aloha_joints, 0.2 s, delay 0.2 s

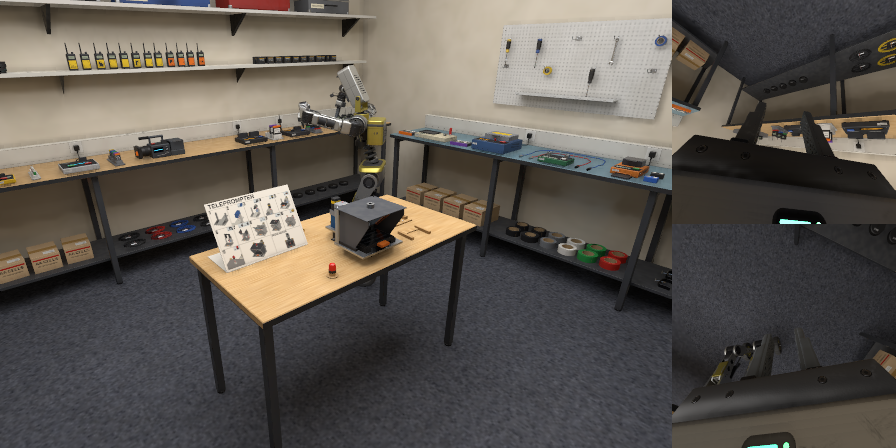R joints 154 92 -111 120 -76 114 32, 305 -400 368, 26 0 -97, 0 -100 0, 30. L joints 104 14 -90 84 -68 56 -14, 466 -123 327, 9 -63 -77, 99 14 0, 49. Torso joints 432. Base. Camera -462 2860 874, 21 -89 -39, -97 -23 -1
[1.817, 0.238, -1.566, 1.459, -1.182, 0.982, -0.242, 0.45, 2.685, 1.604, -1.938, 2.100, -1.331, 1.997, 0.556, 0.27, 0.432, 0.000, 0.000, 0.000]

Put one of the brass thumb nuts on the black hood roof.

[1.816, 0.241, -1.565, 1.459, -1.181, 0.983, -0.245, 0.45, 2.682, 1.597, -1.941, 2.100, -1.330, 1.990, 0.560, 0.27, 0.432, 0.002, 0.000, 0.150]
